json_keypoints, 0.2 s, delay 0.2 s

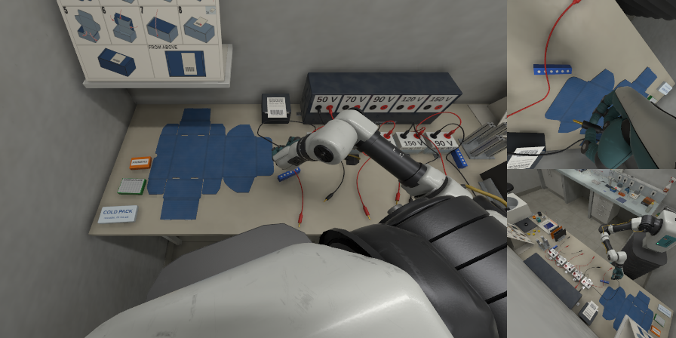R 380 -247 184, 88 -13 -46, -30 59 -75, 0, tips 18 36 105, 19 56 107, 7 46 61, -10 44 55, -23 42 50. Base. Head -20 60. Camera 54 -28 714, 46 -17 -87, -34 -94 0
{"arm": {"points": [273.9, -230.9, 238.3, 382.6, -252.6, 191.1, 376.5, -240.6, 176.0], "thumb": [18.1, 35.6, 105.2], "index": [18.6, 55.8, 107.1], "middle": [6.7, 46.0, 61.3], "ring": [-10.3, 43.9, 55.2], "little": [-22.8, 41.9, 50.2]}, "base": [0.0, 0.0, 0.000], "head": [-0.350, 1.051]}

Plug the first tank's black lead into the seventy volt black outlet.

{"arm": {"points": [284.9, -330.3, 240.9, 395.8, -314.1, 196.8, 387.2, -316.2, 178.9], "thumb": [19.2, 48.0, 98.1], "index": [21.7, 43.3, 99.1], "middle": [6.7, 45.5, 61.8], "ring": [-10.3, 42.9, 55.2], "little": [-22.4, 41.8, 50.3]}}
